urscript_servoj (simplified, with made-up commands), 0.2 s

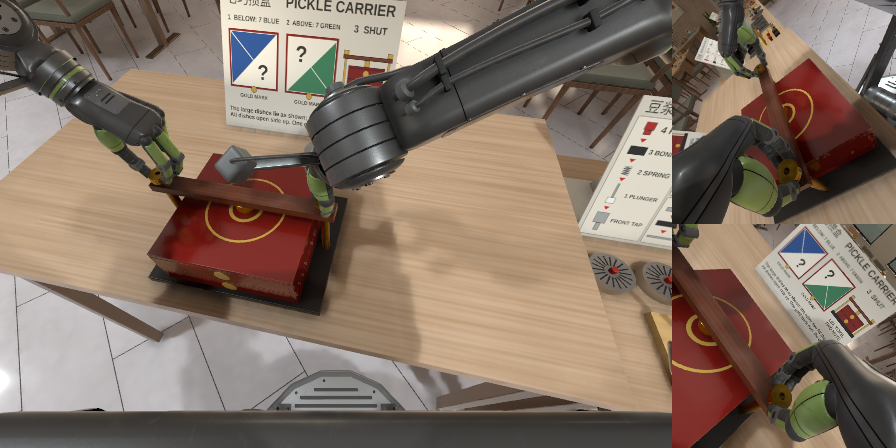R joints 124 15 -111 125 73 -68 105, 381 21 156, -1 0 -100, 98 19 -1, 20, tips 16 29 124, 25 63 125, 7 66 125, -10 42 56, -22 42 51. L joints 107 63 -106 88 134 -82 -78, 440 296 156, -2 -1 -100, 16 99 -1, 20, tips 15 -30 124, 24 -66 125, 6 -64 125, -10 -42 56, -22 -41 51. Torso joints 367. Base. Head 0 55. Camera 95 4 505, 57 0 -82, 0 -100 0
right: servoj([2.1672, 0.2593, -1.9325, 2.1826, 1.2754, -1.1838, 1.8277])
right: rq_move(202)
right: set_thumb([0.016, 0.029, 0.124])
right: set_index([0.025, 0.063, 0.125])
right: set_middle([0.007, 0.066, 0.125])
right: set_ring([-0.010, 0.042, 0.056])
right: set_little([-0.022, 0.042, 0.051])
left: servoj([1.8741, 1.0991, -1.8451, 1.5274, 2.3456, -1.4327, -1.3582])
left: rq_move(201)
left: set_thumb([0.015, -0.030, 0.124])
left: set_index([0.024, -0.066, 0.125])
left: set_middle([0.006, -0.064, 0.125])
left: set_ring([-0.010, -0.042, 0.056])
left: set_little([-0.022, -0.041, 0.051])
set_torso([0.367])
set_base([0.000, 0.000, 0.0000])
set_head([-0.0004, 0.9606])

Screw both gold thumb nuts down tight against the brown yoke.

right: servoj([2.1941, 0.0967, -1.9224, 2.0695, 1.4595, -1.4138, 2.1936])
right: rq_move(242)
right: set_thumb([0.016, 0.057, 0.113])
right: set_index([0.022, 0.049, 0.120])
right: set_middle([0.006, 0.050, 0.119])
right: set_ring([-0.010, 0.041, 0.056])
left: servoj([1.8208, 0.9509, -1.8041, 1.3754, 2.3586, -1.7072, -1.7232])
left: rq_move(241)
left: set_thumb([0.019, -0.058, 0.113])
left: set_index([0.022, -0.049, 0.120])
left: set_middle([0.006, -0.050, 0.118])
left: set_ring([-0.011, -0.042, 0.056])
left: set_little([-0.021, -0.041, 0.051])
